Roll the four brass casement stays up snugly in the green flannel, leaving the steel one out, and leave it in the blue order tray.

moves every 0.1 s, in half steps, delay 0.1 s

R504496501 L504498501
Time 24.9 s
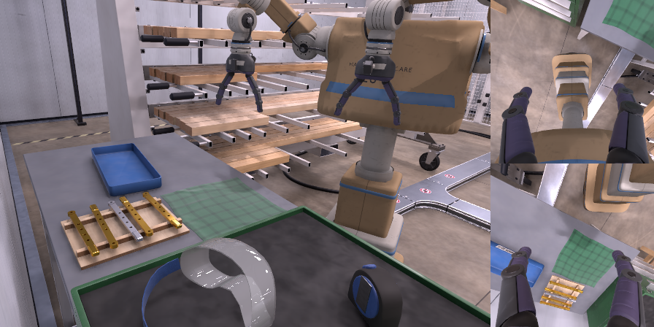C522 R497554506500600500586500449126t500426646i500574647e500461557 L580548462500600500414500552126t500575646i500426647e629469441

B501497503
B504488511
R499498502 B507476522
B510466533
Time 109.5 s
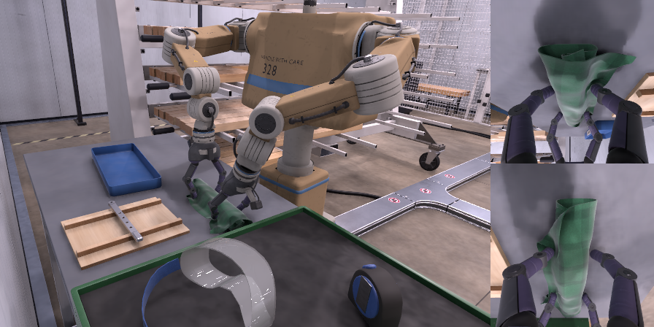C522 R477609467505600493584500554057t500463646i500536646e453514514 L494609440475589538416500445056t500537646i500465647e560521407

R504496505t500505500i500495500 L504496505t500482496i500525493
R504496505t500501500i500498500 L504496505t500484497i500522494
Rt500506499i500492499 Lt500489498i500515497
Rt500510498i500487497 Lt500493499i500509499
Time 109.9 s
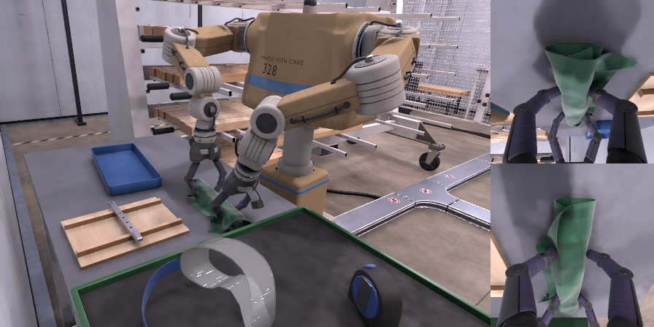C522 R478609467505600493584500554047t500467646i500530646e452514515 L494609441475589538416500445036t500528645i500476644e560521406

Ri500487497
Rt500514497i500481495 Lt500487497i500517495
Rt500516496i500478493 Lt500483496i500522493
Rt500516496i500478493 Lt500483495
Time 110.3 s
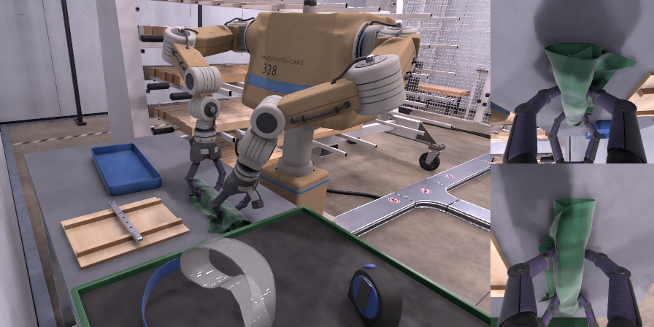C522 R478609467505600493584500554036t500472645i500525645e452514515 L494609441475589538416500445035t500528645i500476645e560521406

Ri500477492 Li500523492
Rt500516495 Lt500484495
Ri500476492 L501500503500500500500
hold
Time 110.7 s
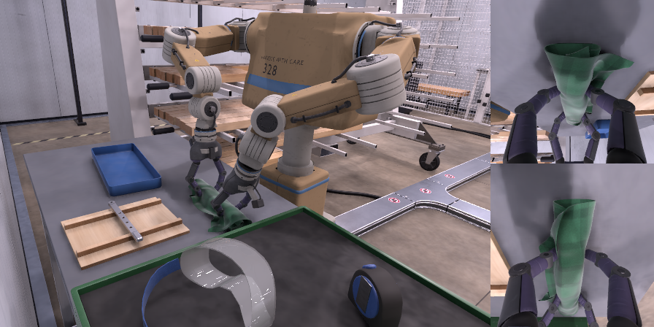C522 R478609467505600493584500554036t500473645i500526646e452514515 L494609441475589538416500445034t500526645i500475646e560520406

hold
hold
hold
hold
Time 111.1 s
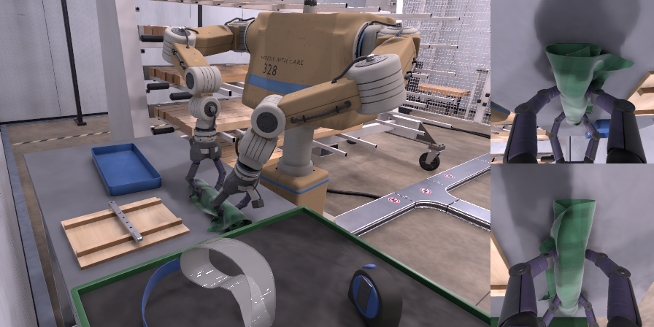C522 R478609467505600493584500554036t500474645i500526646e452514515 L494609441475589538416500446034t500526645i500475646e560520406

hold
hold
R501494503 L501494503
R501486503 L501488503
R501482503 L501484503
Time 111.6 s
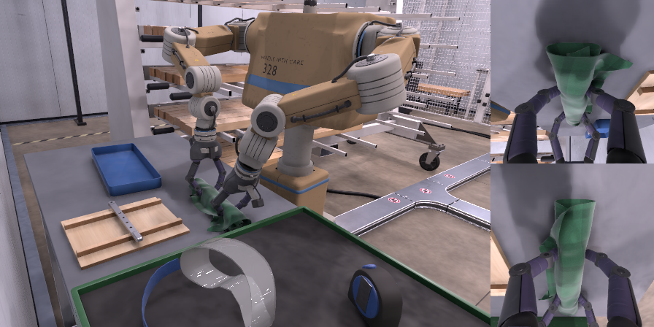C522 R478608467505600493584500554035t500474645i500525646e452514515 L494608441475589538416500446034t500526645i500475646e560520406

R501482503 L503482502
R501482503t500516496i500477492 L503484502
R501486503i500485495 L502488501t500490497i500517494
R501484503t500505500i500493499 L499484502t500493499i500510498
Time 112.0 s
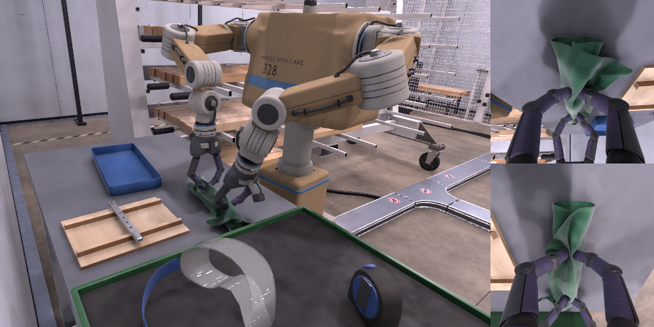C522 R478605467505600493584500554001t500488641i500506640e452512515 L494605441475589538416500445001t500512641i500494639e561518406

R501484503t500506499i500494499 L501482503t500493499i500509498
R501488503t500508499i500492498 Lt500491498i500510497
R502494504t500509497i500489496 L501494503t500490497i500511496
Rt500510496i500488495 Li500512495
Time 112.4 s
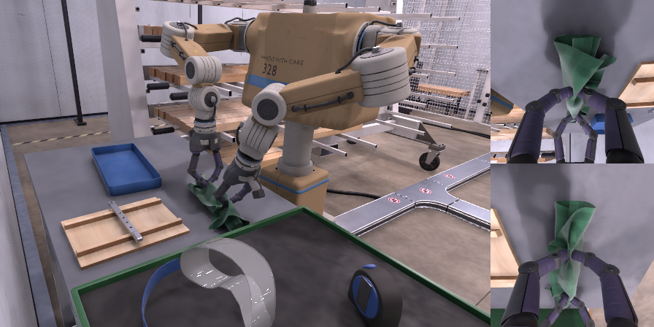C522 R478602467505600493584500554000t500489643i500506642e451510515 L494603441475589538416500446000t500512643i500495642e561517405

Rt500511496i500487494 Lt500489496i500513495
Ri500487494 L501496503i500514494
Lt500488495
Rt500511495i500485493 L501496503i500515493
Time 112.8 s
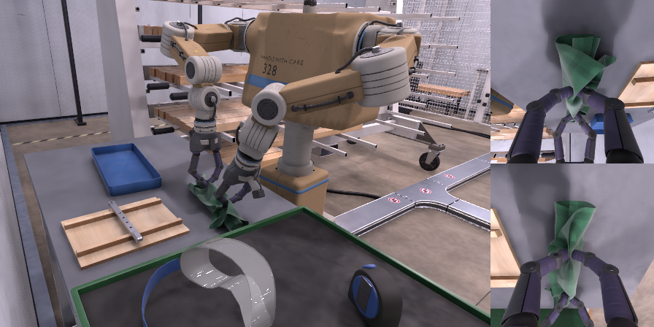C522 R478602467505600493584500554000t500490644i500506643e451510515 L494602441475589538416500446000t500511644i500495643e561517405

Rt500512495 Lt500487495
hold
L501496503t500487494
Ri500484493 Lt500487494i500517492
hold
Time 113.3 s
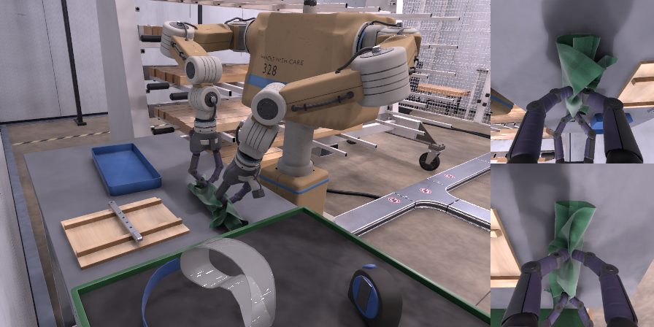C522 R478602467505600493584500554000t500490644i500506643e451510515 L494602441475589538416500445000t500511645i500494643e561517405

hold
Rt500513494i500484492 Lt500486494
hold
Lt500486493
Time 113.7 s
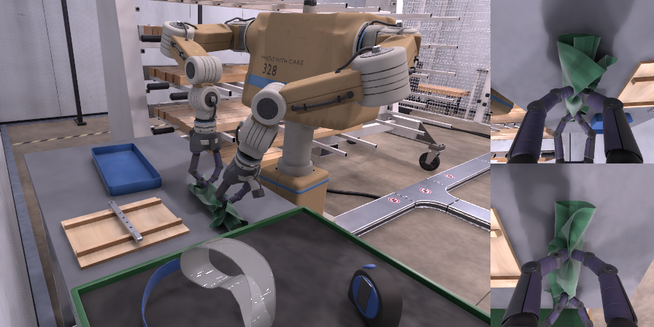C522 R478602467505600493584500554000t500489645i500505643e451510515 L494602441475589538416500446000t500511645i500495644e561517405

Lt500485493
Li500518491
hold
R497500501 L497500501
R491506496 L491506496
R489508495 L489506495t500487494i500515493
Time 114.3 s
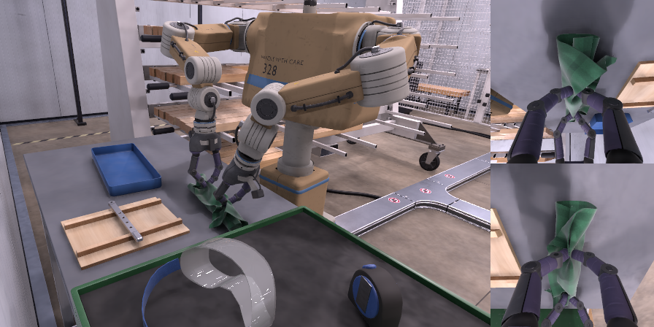C522 R477603466505600493584500554000t500489645i500505643e452511515 L493603440475589538416500446000t500511645i500495644e560517406

R491504496i500485493 L491504496t500489495i500513494
R491500499t500511495i500487494 L493502500t500490496i500511496
R494498501t500505498i500496499 L496500499t500495498i500503499
R496498499t500497500i500507502 L496498499t500503500i500493502
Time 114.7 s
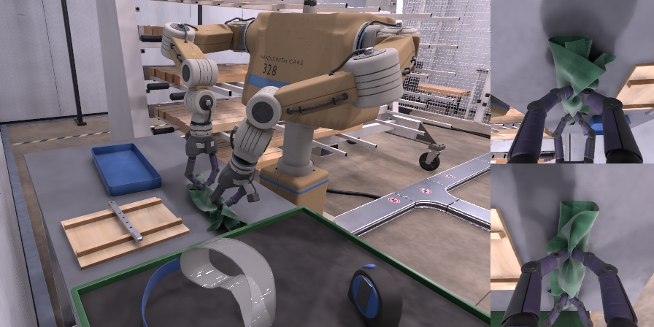C522 R475604465505600493584500554000t500489645i500506644e452511515 L491604439475589538416500446000t500511646i500494644e559518407

R496498499t500497501i500508503 L496496499t500502500
R496498499t500491501i500514503 L496496499t500509501i500487502
R494498501t500496502i500506502 L496498499t500504501i500494502
R496496499t500493501i500508501 L496498499t500507500i500492500
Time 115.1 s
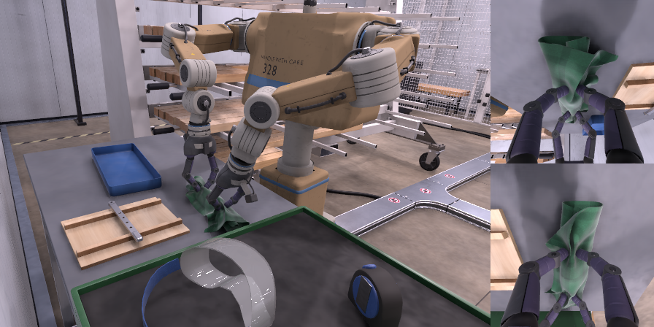C522 R474604464505600493584500554017t500483646i500517647e452511514 L490604438475589538416500446016t500517646i500484647e558518407

R496496499t500499500i500501500 L497498501t500501500i500499500
R496496499t500494500i500506500 L497496501t500506500i500494500
R496496499t500499500i500501500 L497494501t500502500i500498500
R497490501t500493500i500507500 L498490499t500507500i500493500
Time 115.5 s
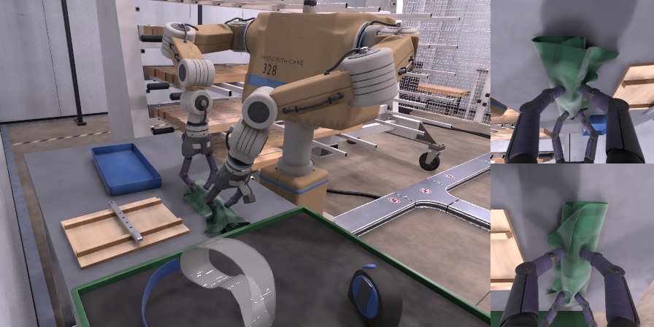C522 R473604464505600493584500554026t500478646i500521647e452511514 L489604438475589538416500446025t500522646i500480647e557518408

R499482502t500498500i500502500 L498482499t500502500i500498500
R499476504t500493500i500507500 L499474502t500507500i500493500
R501470503t500499500i500502500 L501468503t500501500i500498500
R501466503t500494500i500507500 L502466504t500506500i500493500
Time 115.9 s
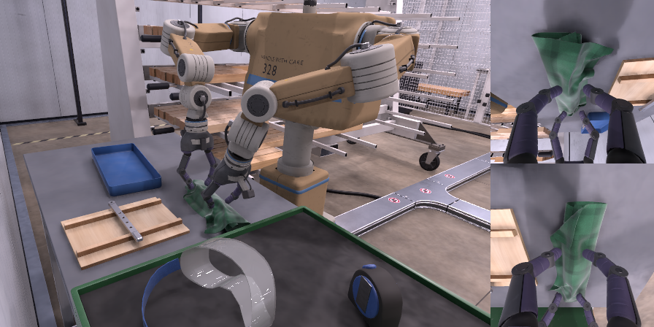C522 R472600463505600493584500554036t500473646i500526647e452508515 L489599437475589538416500445036t500527646i500475647e557515407

R501466503 L501466503
R502474504 L501474503i500495500
hold
R501496503
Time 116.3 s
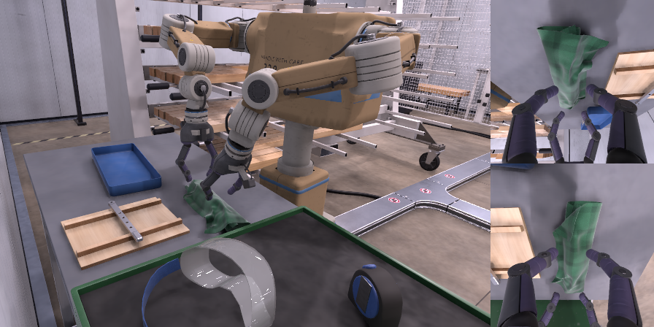C522 R472595463505600493584500554045t500469646i500531647e451505515 L489595437475589538416500445045t500531646i500469647e558512407

hold
Li500501500
R499498502500488500500 L499496502496510502500
R496498502501472503500t500501500i500499500 L498498499487526505500t500499500
R493500500501458503500 L497498498481538506500i500501500
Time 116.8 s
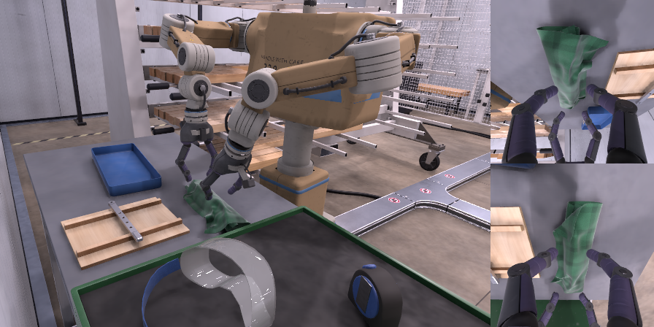C522 R472595463505600493580500560045t500469646i500531647e452505515 L488595437476590537413498451045t500531646i500470647e556511408

R493500500501450503500 L495498497478546507500i500501500
R491498499501446503500 L493498495475550507500t500497499i500505499
R491500499501444503500t500501500i500498500 L492500497477550506500t500493499i500510498
R491500499502444501500e519486486 L493500495478552504500t500497499i500503499
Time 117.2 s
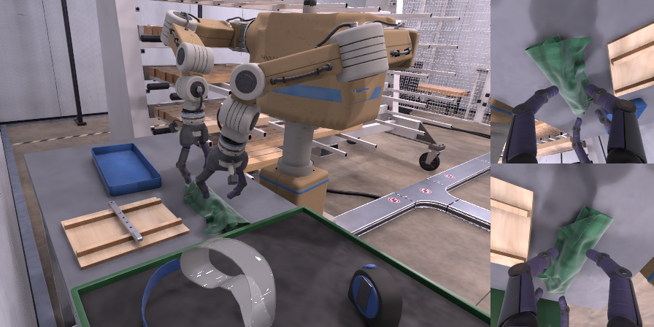C522 R470595463505600496557501582044t500470646i500530647e454503513 L487595436482594530403488480042t500530646i500471647e551507411

R491500499500446500500t500502500 L493498495481552504500t500500501i500499501
R491500499500444500500 L495498497482554502500t500502501
R491500499499444502500i500499500 L495500497481554499500t500500501i500499501
R491498499500444500500 L493498495481554499500t500499500
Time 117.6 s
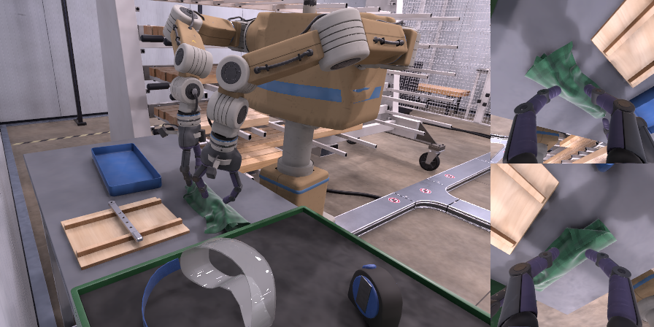C522 R468596462506600499512500599040t500472646i500528647e458500511 L486596434492598520405486527037t500527646i500474647e541502420

R491500499500444500500t500501500i500498500 L495498497484554499500t500498500i500501500
R492500497500444500500e518508488 L495500497485554497500i500501500
R492500497500446500500t500502500e515516489 L493500495486554495500i500501500e464508548
R493500500501450498500e515516489 L493498495489552495500i500501500e468518546
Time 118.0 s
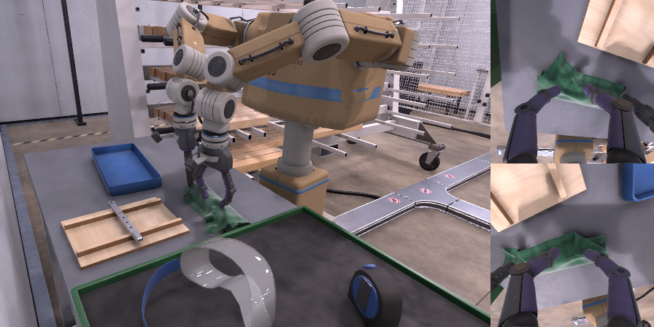C522 R466597461506600502475500597038t500472646i500527647e460500509 L484596432499599512420492560035t500526646i500474647e535500427

R494500501501456498500 L497500498492544494500e475522543
R497498501500470500500e508514491 L501500498493530495500
R502498501500488500500 L503498502496512499500
R502498504 L503496502
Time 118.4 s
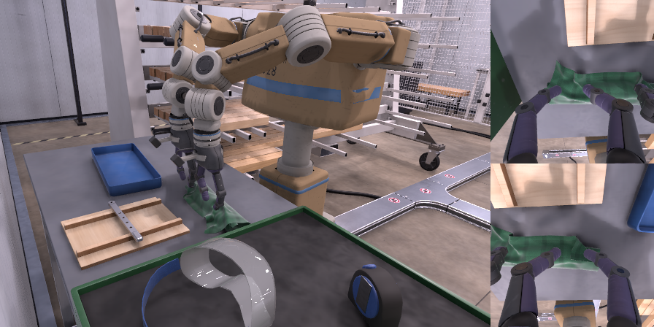C522 R464597460506600504445500584036t500474646i500526647e462503508 L483597431506600504444499583033t500525646i500475647e530502434

hold
R501496503499500502500
hold
R502498504
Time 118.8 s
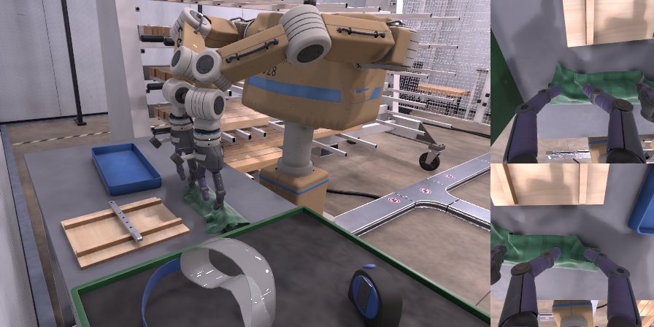C522 R464597460506600504445500583036t500474646i500526647e462502508 L483597431505600504445500583033t500525646i500475647e530502434

L506498502
hold
hold
R502500504 L503502502
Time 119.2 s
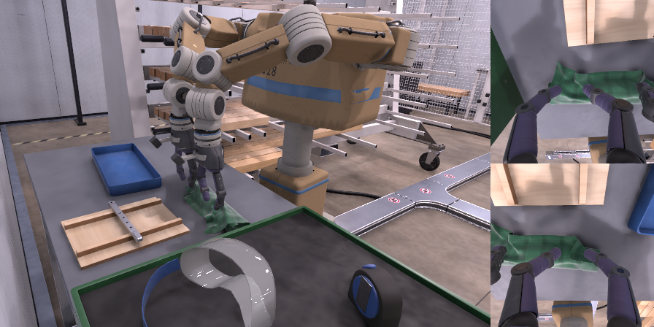C522 R464597460505600504445500583036t500474646i500526647e462502508 L483597431505600504445500583033t500525646i500475647e531502434

R502516504 L505518503e494530505
R503534507 L507534505e493546507
R503546507 L508546503e493546510
R504548505e511550495 L507548505
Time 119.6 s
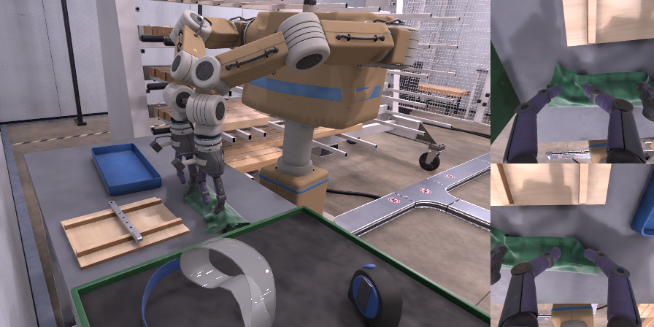C522 R464601460506600504445500583036t500474646i500526647e463505507 L484601431505600504445500583033t500525646i500475647e530507434

R504538505e511544495 L505538503
R504528505 L503528502
R502514504 L503514502
L503502502
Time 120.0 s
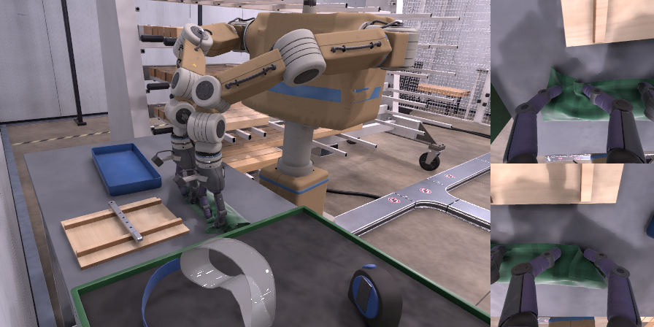C522 R465610461506600504445500583036t500474646i500527647e464513507 L484610431505600504445500583033t500525646i500475646e529514437

Rt500499500i500499500
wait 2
Rt500499500i500499500
Rt500504500i500494500 L503500502t500495500i500505500
hold
Lt500495500
